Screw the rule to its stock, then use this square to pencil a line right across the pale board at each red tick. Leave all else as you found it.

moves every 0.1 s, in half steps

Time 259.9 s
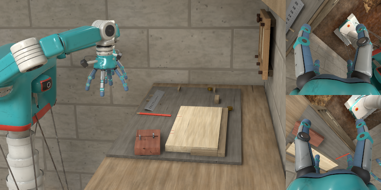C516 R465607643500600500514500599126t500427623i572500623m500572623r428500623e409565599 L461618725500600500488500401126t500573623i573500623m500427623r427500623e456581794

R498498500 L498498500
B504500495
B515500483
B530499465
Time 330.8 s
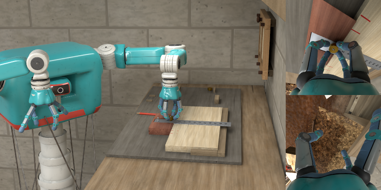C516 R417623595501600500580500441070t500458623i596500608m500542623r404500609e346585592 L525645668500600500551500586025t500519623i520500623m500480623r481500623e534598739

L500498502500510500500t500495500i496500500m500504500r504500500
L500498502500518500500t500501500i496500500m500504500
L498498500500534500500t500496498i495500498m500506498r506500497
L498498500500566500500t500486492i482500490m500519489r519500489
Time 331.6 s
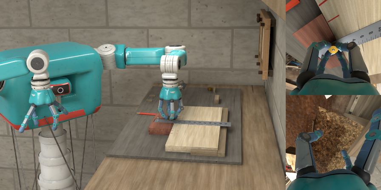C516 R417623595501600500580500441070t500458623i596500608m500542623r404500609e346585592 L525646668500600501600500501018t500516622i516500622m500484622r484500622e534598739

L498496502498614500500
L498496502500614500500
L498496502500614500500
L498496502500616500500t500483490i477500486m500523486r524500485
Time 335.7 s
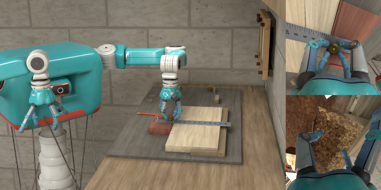C516 R417623595501600500580500441070t500458623i596500608m500542623r404500609e346585592 L525646669500600501445501416033t500523623i523500623m500477623r477500623e534599739

L498498500500386500500
L498498500500386500500
L498498502500384500500
L498496502500384500500
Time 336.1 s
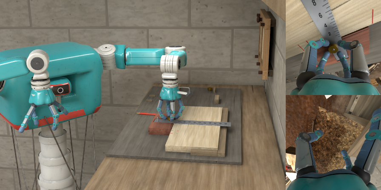C516 R417623595501600500580500441070t500458623i596500608m500542623r404500609e346585592 L525646669500600500528501404033t500523623i523500623m500477623r477500623e534599739

L500496502500386500500
L500496502502384500500
L498498500502384500500
L498498500500386498500e500492500
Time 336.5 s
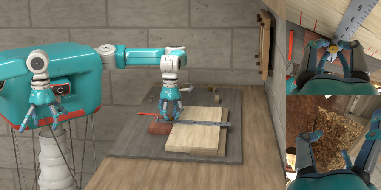C516 R417623595501600500580500441070t500458623i596500608m500542623r404500609e346585592 L525646668500600501591501459033t500523623i523500623m500477623r477500623e534599739

L498496502500386498500
L500496502500384500500
L498498502500384500500
L498498500500386500500
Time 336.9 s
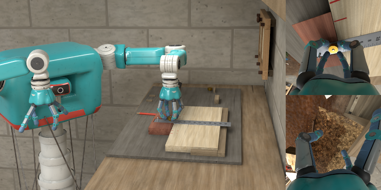C516 R417623595501600500580500441070t500458623i596500608m500542623r404500609e346585592 L525646669500600500591500542033t500523623i523500623m500477623r477500623e534598739

L498496500500386500500
L498496502500392500500
L500496502500432500500
hold
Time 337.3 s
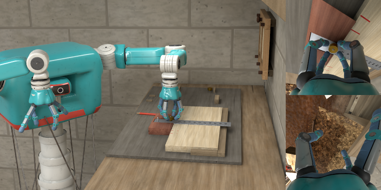C516 R417623595501600500580499441070t500458623i596500608m500542623r404500609e346585592 L525646669500600501549499587033t500523623i523500623m500477623r477500623e534598739

hold
L498498500
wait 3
L500500502
hold
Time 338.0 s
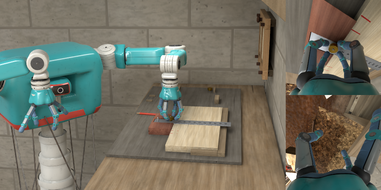C516 R417623595501600500580499441070t500458623i596500608m500542623r404500609e346585592 L525646668500600501549499587033t500523623i523500623m500477623r477500623e534598739

hold
hold
Lt500495500i496500500m500504500r505500500
L498498500500504500500
L498498500500508500500t500495500i496500500m500504500r505500500
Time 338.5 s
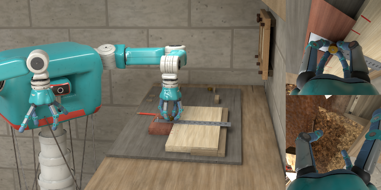C516 R417623595501600500580499441070t500458623i596500608m500542623r404500609e346585592 L525646668500600501550499586027t500520623i521500623m500479623r480500623e534598739

L498496502500510500500t500495500i496500500m500505500r505500500
L498496502500518500500t500500501i496500500r504500500
L498496500500532500500t500499499i499500499m500501499r502500499
L500498500500564500500t500488494i484500492m500516492r516500491
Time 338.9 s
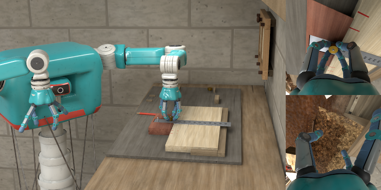C516 R417623595501600500580499441070t500458623i596500608m500542623r404500609e346585592 L525646668500600501563499578023t500518624i518500623m500482623r483500624e534598739

L500498502500594500500t500479487i473500482m500527482r528500481
L498496502498608500500
L498496502498610500500t500482489i474500484m500525484r525500484
L498496502500610500500t500482489i474500484m500526484r526500483
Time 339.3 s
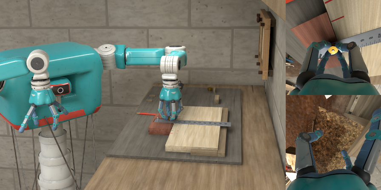C516 R417623595501600500580500441070t500458623i596500608m500542623r404500609e346585592 L525646668500600500599500514018t500516622i517500622m500484622r485500622e534599739

L498496502500610500500t500481488i473500483m500527482r527500482
L500496502500610500500
L500496502500612500500
L500494502498610500500
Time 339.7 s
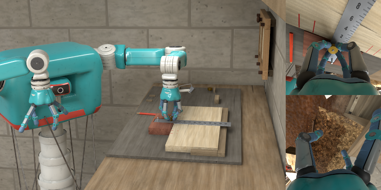C516 R417623595501600500580499441070t500458623i596500608m500542623r404500609e346585592 L525646668500600501577501437018t500515622i516500622m500484622r485500622e534600739

L500494500498610500500
L500496500498610500500e500494500
L500496500500608498500t500480487i472500481m500529480r529500480
L500494502500592498500t500478485i469500478m500531477r531500477
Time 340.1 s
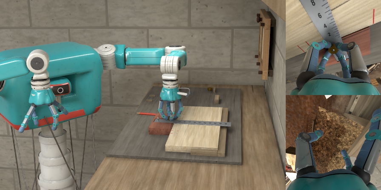C516 R417623595501600500580499441070t500458623i596500608m500542623r404500609e346585592 L525646668500600501507501400018t500515622i516500622m500484622r485500622e534599739

L500496500500574500500
L500496500500564500500
L500494502498562500500t500478486
L500494502498562500500
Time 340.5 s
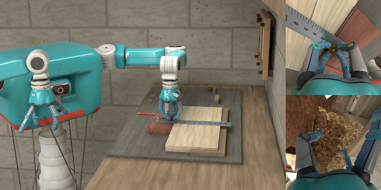C516 R417623595501600500580499441070t500458623i596500608m500542623r404500609e346585592 L525646668500600501457500410018t500515622i516500622m500484622r485500622e534599739

L500496502500564500500
L500496500500564500500
L500494500500562500500
L500496500500562500500
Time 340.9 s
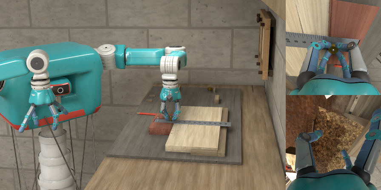C516 R417623595501600500580499441070t500458623i596500608m500542623r404500609e346585592 L525646669500600501420500440018t500515622i516500622m500484622r485500622e534600739

L500496500500562500500
L500496500498562500500
L500496500498560500500
L498498502500500500500
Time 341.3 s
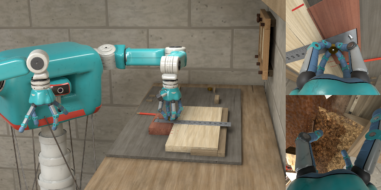C516 R417623595501600500580499441070t500458623i596500608m500542623r404500609e346585592 L525647668500600500402500481018t500515622i516500622m500484622r485500622e534600739

hold
hold
hold
L500496500
hold
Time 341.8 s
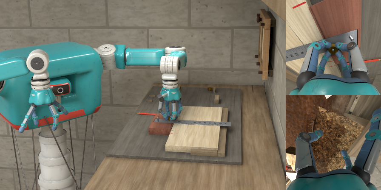C516 R417623595501600500580499441070t500458623i596500608m500542623r404500609e346585592 L525647669500600501404500471018t500515622i516500622m500484622r485500622e534600739

L500496500500510500500
L500496502500524500500
L500496502500534500500
L500498502498538500500
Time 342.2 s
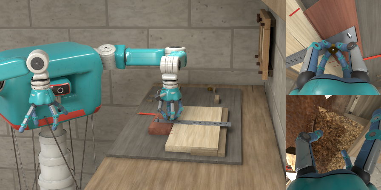C516 R417623595501600500580499441070t500458623i596500608m500542623r404500609e346585592 L525647669499600501401500489018t500515622i516500622m500484622r485500622e534600739

L502498500498538500500
L502496500500538500500
L502496500500540500500
L502498502500540498500
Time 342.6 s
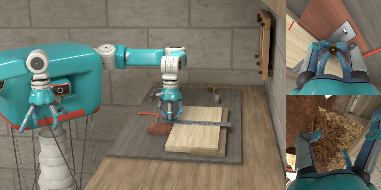C516 R417623595501600500580499441070t500458623i596500608m500542623r404500609e346585592 L525647668499600501402499517018t500516622i516500622m500484622r485500622e534600739

L502498502500530498500
L502496502500514500500
Lm500530479r529500479
hold
hold
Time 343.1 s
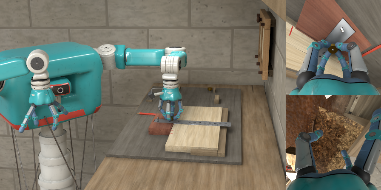C516 R417623595501600500580499441070t500458623i596500608m500542623r404500609e346585592 L525647669499600501404499526018t500516622i518500622m500484622r486500622e534600739

L502498500500510498500
L502498500500522498500
L500496500500530500500
L500498500500532500500t500478486i468500478m500529480r528500481
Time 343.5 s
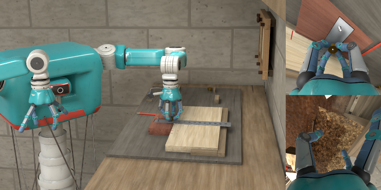C516 R417623595501600500580499441070t500458623i596500608m500542623r404500609e346585592 L525647668500600501408499539018t500516622i517500622m500484622r486500622e534600739

L500498502500532500500
L500496502500532500500
L502498502500524500500
hold
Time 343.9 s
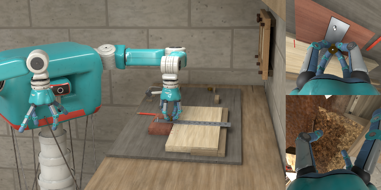C516 R417623595501600500580499441070t500458623i596500608m500542623r404500609e346585592 L525647668499600501418499557018t500516622i517500622m500485621r486500622e534600739

hold
L500498502500500500500i470501478r528501480
Li470501478m501528480r528501480
hold
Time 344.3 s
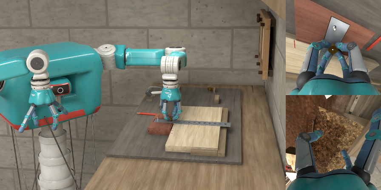C516 R417623595501600500580499441070t500458623i596500608m500542623r404500609e346585592 L525647668499600501418499557018t500516622i517500622m500485621r485500622e534600739

hold
Li470501479m501528481r528501481
Lt500487493i482501490m501517491r517501491
L502496500500504498500t500499499i498500499m500502499r502500499
Lt500501500i501500500m500499500r499500500
L502496502t500502500i502500500m500497500r498500500
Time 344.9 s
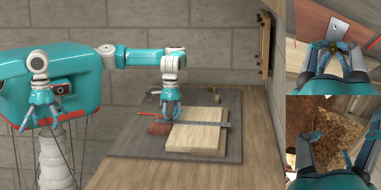C516 R417623595501600500580499441070t500458623i596500608m500542623r404500609e346585592 L525646668500600501419499558022t500519623i519500623m500483622r483500623e534600739

Lt500502500i503500500m500496500r497500500
Lt500504500i504500500m500495501r494500500
Lt500504500i504500500m500495501r494500500
Lm500496501
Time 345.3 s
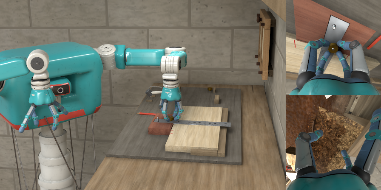C516 R417623595501600500580499441070t500458623i596500608m500542623r404500609e346585592 L526646668500600501419499558031t500523623i523500623m500478622r478500622e534600739

hold
Lr498500500
Lm500499500
hold
L498496500
hold
L498488500
L498474502
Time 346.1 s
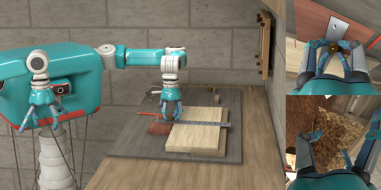C516 R417623595501600500580500441070t500458623i596500608m500542623r404500609e346585592 L525646668500600501419499558034t500524623i524500623m500476623r476500623e534600739

L500466502
L500466502
L498472502
hold
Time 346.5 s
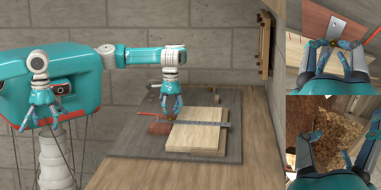C516 R417623595501600500580499441070t500458623i596500608m500542623r404500609e346585592 L526639668500600501419499558034t500524623i524500623m500476623r476500623e534597739

hold
hold
L500480500
L498462500
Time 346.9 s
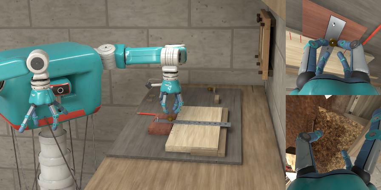C516 R417623595501600500580500441070t500458623i596500608m500542623r404500609e346585592 L526638668500600501419499558034t500524623i524500623m500476623r476500623e534596738

L498458500
L498466502
L500480502
hold
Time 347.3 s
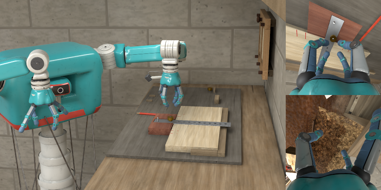C516 R417623595501600500580499441070t500458623i596500608m500542623r404500609e346585592 L526631668500600501419500558034t500524623i524500623m500476623r476500623e534593738

L498496502
hold
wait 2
B501500503
B503500512
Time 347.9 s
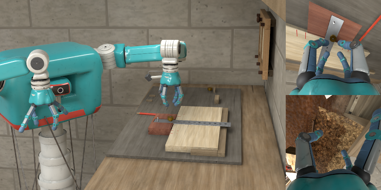C516 R417623595501600500580499441070t500458623i596500608m500542623r404500609e346585592 L526631668500600501419500558034t500524623i524500623m500476623r476500623e534593738

B506500526
L501498504 B510501540
R502498502 B513503551
B516504558
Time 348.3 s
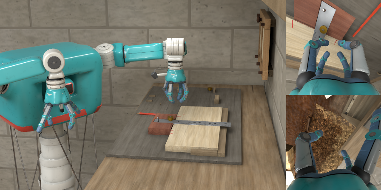C516 R434623595501600500587499450070t500458623i596500608m500542623r404500609e364585583 L532631681500600501412500548034t500524623i524500623m500476623r476500623e533593750

R502498502 L502498502 B518506561
B519509560
B519512555
B519514550
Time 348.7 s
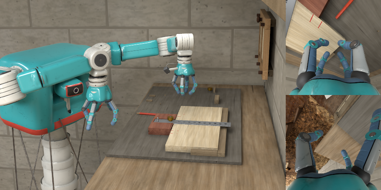C516 R467623600501600500596499472070t500458623i596500608m500542623r404500609e402585572 L543631707500600501404500526034t500524623i524500623m500476623r476500623e526593774

B518517547
B515519540
B512521532
L498498498 B510523522
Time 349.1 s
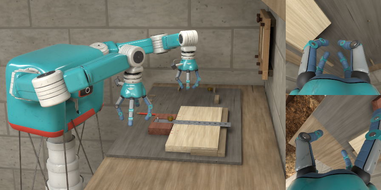C516 R493623608500600500600500491070t500458623i596500608m500542623r404500609e434585569 L548631728500600501400499508034t500524623i524500623m500476623r476500623e518593791

B506525510
B502527498
R494496499 L494494499
hold
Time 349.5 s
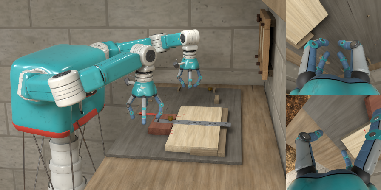C516 R500623610500600500600500495070t500458623i596500608m500542623r404500609e442585568 L550631731499600501400499504034t500524623i524500623m500476623r476500623e518593793

hold
hold
hold
hold
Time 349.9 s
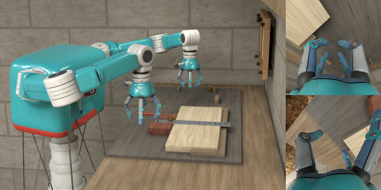C516 R498623609501600500600499493070t500458623i596500608m500542623r404500609e440585568 L550631729500600501400500505034t500524623i524500623m500476623r476500623e519593792

R491498477 L509498523500494500500t500502500i502500500m500497500r498500500 B500500500
R480496454500502500500 L521500552500486500500t500504500i504500500m500496500r496500500
R479498446500504500500 L536504578500476500500
R481496462 L541500604500470498500
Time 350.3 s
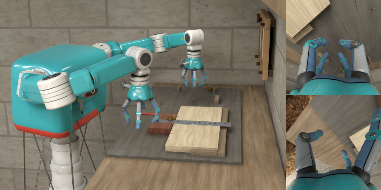C516 R496624600500600501600500492070t500458623i596500608m500542623r404500609e435585564 L555632738499600501400499495040t500527623i527500623m500473623r473500623e517593798

R488494481 L547502619500468498500
R497498492 L553506614500468500500
R500498498 L555506614500466500500
R496496501 L553504614500466500500
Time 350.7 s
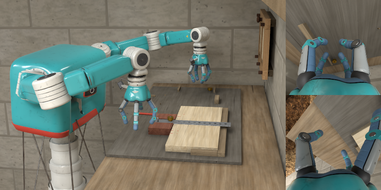C516 R495623598500600501600500492070t500458623i596500608m500542623r404500609e433585563 L565633764499600500404499470042t500528623i528500623m500473623r472500623e510592809

R494496499 L553502614502466498500
L550506611502468498500
L545522597500472500500
L534536580500478500500
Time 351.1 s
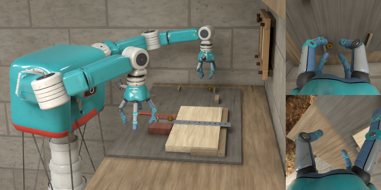C516 R494623598501600500600500492070t500458623i596500608m500542623r404500609e432585563 L576636788499600500414500448042t500528623i528500623m500472623r472500623e508593811

L518542544502488498500
L506540513502496498500
L500528500
L498512500
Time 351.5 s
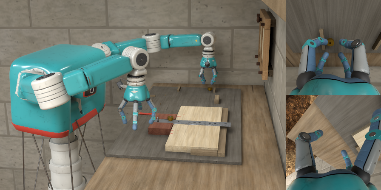C516 R494623598500600500600500492070t500458623i596500608m500542623r404500609e432585563 L578645794500600501417500444042t500528623i528500623m500472623r472500623e509596811

hold
L498496500
hold
hold
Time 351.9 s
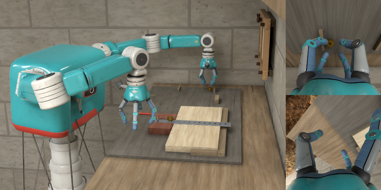C516 R494623598500600500600500492070t500458623i596500608m500542623r404500609e432585563 L578645794500600501417501444042t500528623i528500623m500472623r472500623e508597811

hold
hold
L500496498
hold
